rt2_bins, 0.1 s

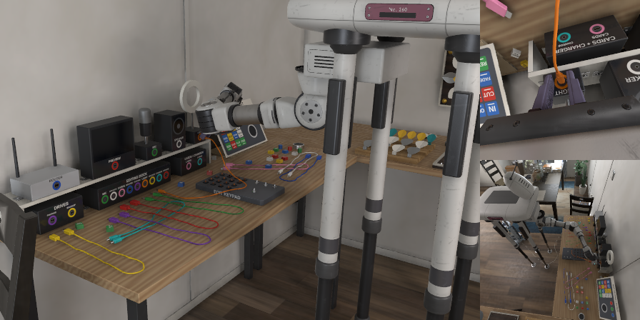R 877 -326 140, 57 0 -82, 0 100 0, 23. Base. Camera -345 1243 665, 53 -79 -30, -83 -56 1

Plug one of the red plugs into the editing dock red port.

0 121 129 137 128 128 128 202 128 128 128
